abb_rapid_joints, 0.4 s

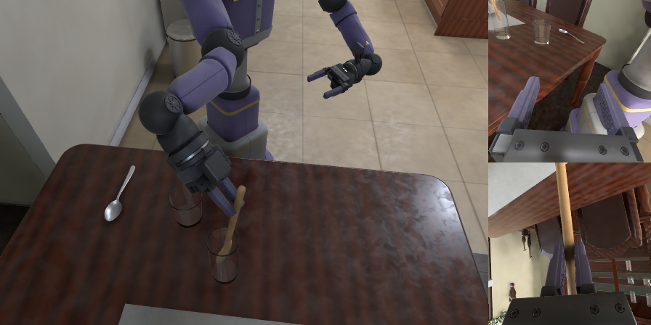R joints 65 4 68 71 -9 -90 -76, 484 -364 304, 71 18 -68, -25 97 0, 11. L joints 16 38 -36 62 -50 90 -117, 253 118 172, -19 -98 -9, -98 18 5, 68. Torso joints 489. Camera 728 -544 765, -50 41 -76, 63 78 1
T_ROB_R: MoveAbsJ [64.6,4.2,68.2,70.5,-9.5,-90.3,-75.6], vmax, fine, tool0;
T_ROB_R: g_MoveTo 11.0;
T_ROB_L: MoveAbsJ [16.4,38.3,-36.3,62.0,-49.6,89.9,-116.8], vmax, fine, tool0;
T_ROB_L: g_MoveTo 68.0;
Set_torso [488.7];

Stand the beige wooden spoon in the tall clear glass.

T_ROB_R: MoveAbsJ [60.3,5.7,69.2,62.3,-7.8,-82.2,-76.4], vmax, fine, tool0;
T_ROB_R: g_MoveTo 0.4;
T_ROB_L: MoveAbsJ [16.4,38.2,-36.3,61.9,-49.6,89.9,-116.9], vmax, fine, tool0;
